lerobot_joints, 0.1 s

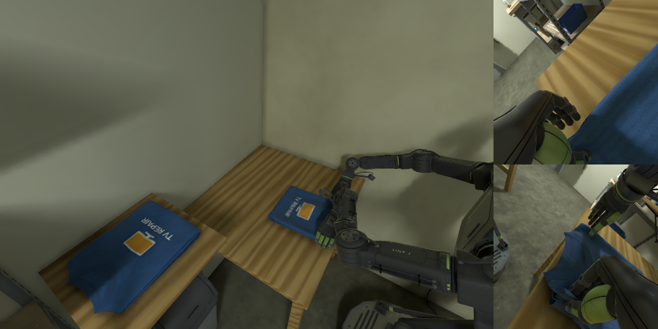R joints 60 36 -76 63 114 -66 -87, 508 -162 834, 0 9 -100, -15 99 9, 1, tips 15 36 126, 21 52 126, 4 53 126, -13 48 122, -28 49 109. L joints 67 9 -92 76 55 -109 155, 474 72 842, 0 -7 -100, -7 -100 7, 46, tips 15 -16 124, 21 -77 125, 4 -77 125, -13 -78 121, -27 -80 109. Torso joints 471. Base. Camera 276 760 1745, 55 -58 -60, -74 -68 -2
{"right_j1.pos": 60.3, "right_j2.pos": 36.0, "right_j3.pos": -76.3, "right_j4.pos": 63.4, "right_j5.pos": 114.0, "right_j6.pos": -66.5, "right_j7.pos": -86.6, "right_grip.pos": 1, "right_thumb_x.pos": 14.6, "right_thumb_y.pos": 36.1, "right_thumb_z.pos": 125.5, "right_index_x.pos": 21.2, "right_index_y.pos": 51.7, "right_index_z.pos": 126.1, "right_middle_x.pos": 4.0, "right_middle_y.pos": 53.4, "right_middle_z.pos": 125.7, "right_ring_x.pos": -12.5, "right_ring_y.pos": 47.8, "right_ring_z.pos": 122.2, "right_little_x.pos": -28.0, "right_little_y.pos": 49.2, "right_little_z.pos": 109.5, "left_j1.pos": 67.2, "left_j2.pos": 8.5, "left_j3.pos": -92.0, "left_j4.pos": 75.8, "left_j5.pos": 55.2, "left_j6.pos": -109.4, "left_j7.pos": 154.7, "left_grip.pos": 48, "left_thumb_x.pos": 15.3, "left_thumb_y.pos": -16.3, "left_thumb_z.pos": 124.1, "left_index_x.pos": 21.1, "left_index_y.pos": -77.4, "left_index_z.pos": 125.4, "left_middle_x.pos": 4.1, "left_middle_y.pos": -77.4, "left_middle_z.pos": 125.2, "left_ring_x.pos": -12.6, "left_ring_y.pos": -77.5, "left_ring_z.pos": 121.4, "left_little_x.pos": -27.1, "left_little_y.pos": -79.7, "left_little_z.pos": 109.5, "t1.pos": 470.8, "forward.pos": 0.0, "left.pos": 0.0, "turn_left.pos": 0.0}

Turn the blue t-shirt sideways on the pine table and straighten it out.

{"right_j1.pos": 60.3, "right_j2.pos": 36.0, "right_j3.pos": -76.3, "right_j4.pos": 63.4, "right_j5.pos": 114.0, "right_j6.pos": -66.5, "right_j7.pos": -86.6, "right_grip.pos": 0, "right_thumb_x.pos": 18.4, "right_thumb_y.pos": 71.4, "right_thumb_z.pos": 108.9, "right_index_x.pos": 19.3, "right_index_y.pos": 31.9, "right_index_z.pos": 117.1, "right_middle_x.pos": 4.7, "right_middle_y.pos": 43.6, "right_middle_z.pos": 120.8, "right_ring_x.pos": -12.4, "right_ring_y.pos": 47.9, "right_ring_z.pos": 121.9, "right_little_x.pos": -27.7, "right_little_y.pos": 49.6, "right_little_z.pos": 109.5, "left_j1.pos": 66.5, "left_j2.pos": 8.2, "left_j3.pos": -92.3, "left_j4.pos": 74.6, "left_j5.pos": 54.5, "left_j6.pos": -108.4, "left_j7.pos": 154.3, "left_grip.pos": 48, "left_thumb_x.pos": 15.3, "left_thumb_y.pos": -15.8, "left_thumb_z.pos": 124.2, "left_index_x.pos": 21.1, "left_index_y.pos": -77.9, "left_index_z.pos": 125.1, "left_middle_x.pos": 4.1, "left_middle_y.pos": -77.7, "left_middle_z.pos": 125.1, "left_ring_x.pos": -12.5, "left_ring_y.pos": -76.8, "left_ring_z.pos": 121.5, "left_little_x.pos": -27.0, "left_little_y.pos": -79.9, "left_little_z.pos": 109.5, "t1.pos": 470.8, "forward.pos": 0.0, "left.pos": 0.0, "turn_left.pos": 0.0}
